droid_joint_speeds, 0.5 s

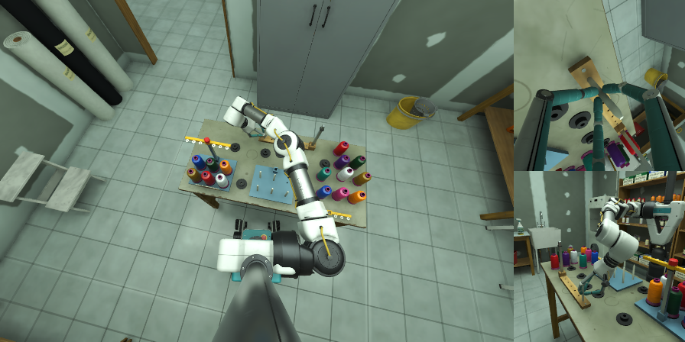R joints 95 -9 -121 39 -95 89 -64, 697 -21 68, 20 -54 -81, 32 -75 58, 10, tips 0 -8 198, 12 5 200, -12 4 200. Torso joints 339. Base. Camera 74 0 1038, 36 1 -93, 3 -100 0

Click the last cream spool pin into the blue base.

[0.19, 0.08, 0.09, 0.12, 0.07, 0.11, -0.05, 0.86, 0.000, -0.018, 0.002, 0.012, 0.008, 0.001, -0.012, 0.010, -0.001, 0.000, 0.000, 0.000, 0.000]
